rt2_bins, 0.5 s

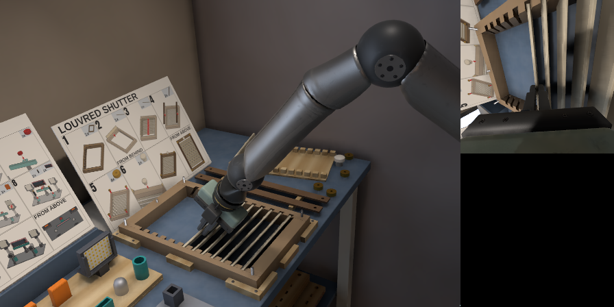R 685 160 835, 58 0 -82, -82 1 -58, 5. Base. Camera 118 818 1459, 52 -73 -45, -83 -55 -8

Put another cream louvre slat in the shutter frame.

0 113 120 154 123 138 130 209 128 128 128
